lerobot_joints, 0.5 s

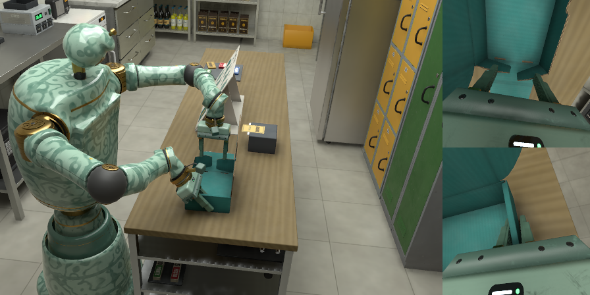R joints 105 32 -111 117 63 -83 119, 556 -104 25, 67 6 -74, 10 -100 1, 17. L joints 100 33 -86 99 125 -109 12, 513 121 73, 1 -7 -100, -100 -2 -1, 75. Torso joints 251. Base. Camera 776 -1086 858, -16 84 -52, 98 21 4
{"right_j1.pos": 104.7, "right_j2.pos": 32.2, "right_j3.pos": -111.3, "right_j4.pos": 117.3, "right_j5.pos": 62.6, "right_j6.pos": -83.0, "right_j7.pos": 119.2, "right_grip.pos": 15, "left_j1.pos": 99.6, "left_j2.pos": 33.0, "left_j3.pos": -85.7, "left_j4.pos": 99.0, "left_j5.pos": 125.1, "left_j6.pos": -108.7, "left_j7.pos": 11.8, "left_grip.pos": 68, "t1.pos": 251.2, "forward.pos": 0.0, "left.pos": 0.0, "turn_left.pos": 0.0}

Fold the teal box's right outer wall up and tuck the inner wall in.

{"right_j1.pos": 103.7, "right_j2.pos": 29.1, "right_j3.pos": -113.8, "right_j4.pos": 115.7, "right_j5.pos": 61.2, "right_j6.pos": -87.5, "right_j7.pos": 122.3, "right_grip.pos": 14, "left_j1.pos": 98.8, "left_j2.pos": 33.0, "left_j3.pos": -85.8, "left_j4.pos": 99.1, "left_j5.pos": 123.8, "left_j6.pos": -108.0, "left_j7.pos": 11.7, "left_grip.pos": 69, "t1.pos": 248.5, "forward.pos": 0.0, "left.pos": 0.0, "turn_left.pos": 0.0}
